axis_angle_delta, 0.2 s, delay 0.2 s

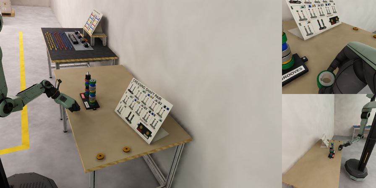R 406 300 50, 36 38 -85, 73 -68 0, 26, tips 20 24 148, 20 85 150, 8 52 81, -13 48 73. Base. Camera 499 -971 947, 25 82 -51, 97 -22 13

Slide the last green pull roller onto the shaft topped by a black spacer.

position: 0.5 4.9 7.4; rotation: -0.02 0.03 1.00 22.2; gripper: 1.1; thumb: 0.2 2.3 -0.5; index: 0.3 -2.2 -0.6; middle: 0.0 0.1 -0.4; ring: 0.0 0.2 -0.4
base: 0.0 0.0 0.0
